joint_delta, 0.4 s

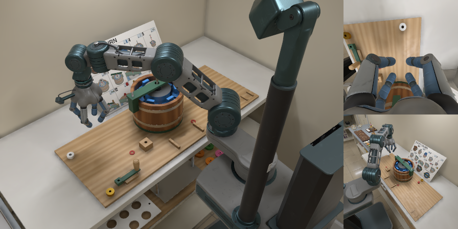R joints -3 -44 40 59 0 82 90, 553 363 165, -1 -1 -100, 73 -69 0, 43, tips 0 -31 157, 32 0 157, 0 31 157, -31 0 157. Torso joints 582. Base. Camera -372 686 1039, 59 -44 -68, -60 -80 0

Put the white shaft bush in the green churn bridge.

R392583632391489473547501t500500500i500500499m500500499r500500499 B500500500
